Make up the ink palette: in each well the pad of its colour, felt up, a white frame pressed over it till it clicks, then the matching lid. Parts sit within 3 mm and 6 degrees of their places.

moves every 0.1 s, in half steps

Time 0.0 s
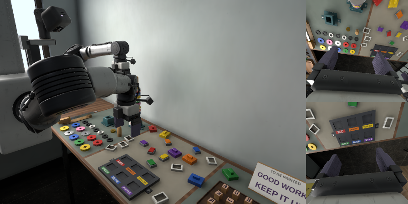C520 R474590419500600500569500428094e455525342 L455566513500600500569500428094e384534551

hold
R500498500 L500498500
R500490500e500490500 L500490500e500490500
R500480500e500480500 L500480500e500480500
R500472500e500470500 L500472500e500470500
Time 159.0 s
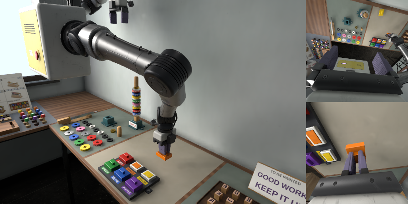C520 R513628441500600500574500567011e508525381 L451489534500600500569500428094e399459594

R405496472500498500500
R405498472
R407502473500498500500
R414508476
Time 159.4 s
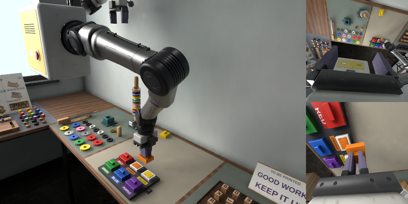C520 R492627434501600500573499568011e506524377 L451489534500600500569500428094e399459594

R428512480499498502500
R457514489
R486514496
R500510500
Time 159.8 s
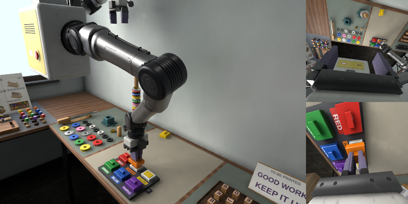C520 R482630431500600500573500569011e505527377 L451489534500600500569500428094e399459594

hold
R500502500
hold
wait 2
R500510500e506504507
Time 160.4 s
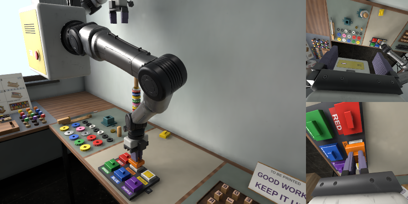C520 R482631431500600500573500569011e505527377 L451489534500600500569500428094e399459594

R500518500
R501522503
R500524500
R501522498
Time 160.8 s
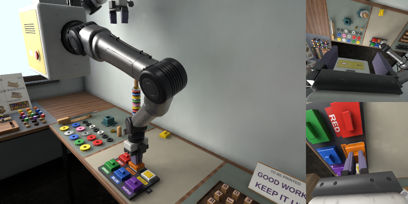C520 R482635431500600500572500569011e505531379 L451489534500600500569500428094e399459594

R500514500501500498511
R500506500
hold
hold
hold
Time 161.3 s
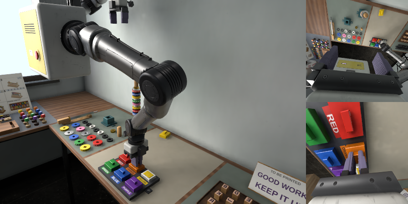C520 R482637431500600500572500569011e505532380 L451489534500600500569500428094e399459594

R500502500500500500500
hold
hold
R502500501
hold
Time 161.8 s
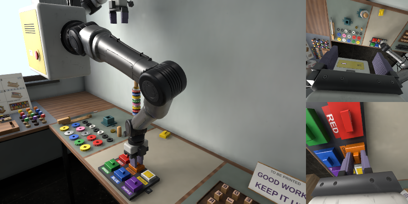C520 R482637431500600500572500569022e505532380 L451489534500600500569500428094e399459594

hold
hold
R500482500
R500466504500498500526
R512468523
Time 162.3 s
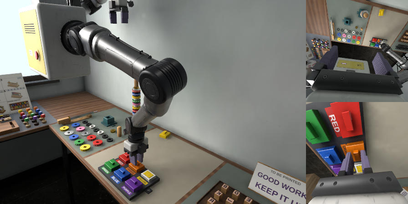C520 R482634432500600500572500569022e505529379 L451489534500600500569500428094e399459594

R524478548500496500500
R534488575500494500500
R541494589500492500500
R545496595500492500500
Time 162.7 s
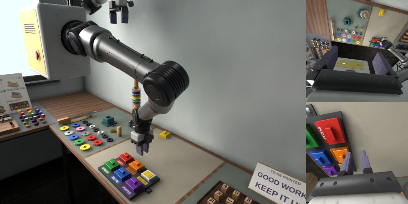C520 R489630446500600500569500572022e508534384 L451489534500600500569500428094e399459594

R547496596500492500500
R547498596500492500500
R545500595500494500500
R545500595500494500500e523534570
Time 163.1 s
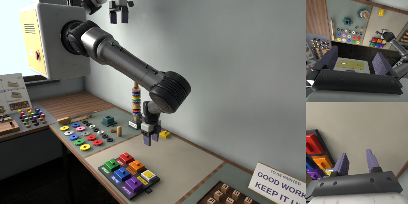C520 R499630468500600500565500576048e512544397 L451489534500600500569500428094e399459594

R545500595500492500500e523530574
R547502596500492500500e518528576
R545502595501492498500
R545504595501492498500
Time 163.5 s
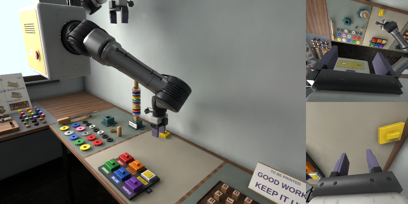C520 R509630489500600500560500580048e516550415 L451489534500600500569500428094e399459594

R544506592500492500500
R541508584500494500500
R535512573502494501500
R520514542
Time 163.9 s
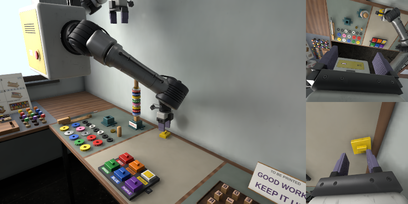C520 R517632508499600500556500583048e517555432 L451489534500600500569500428094e399459594

R506514511
R501510498501500498500
R498506499
hold
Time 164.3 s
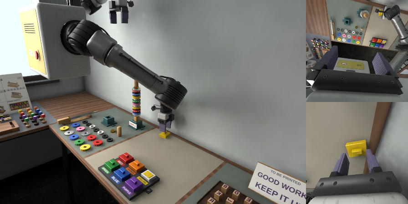C520 R518634509500600500555500583048e516556434 L451489533500600500569500428094e399459594

hold
hold
R497518501500500500497
R496534505
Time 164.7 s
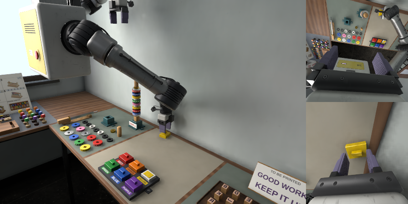C520 R518636510500600501555500583048e516557434 L451489534500600500569500428094e399459594

R494530504
R497516501500500500477
R503506499
R502502501
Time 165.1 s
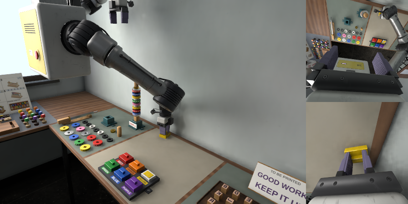C520 R517640510500600500555500583027e515559436 L451489534500600500569500428094e399459594

hold
hold
hold
R496478485500490500500
R491458467500480500500
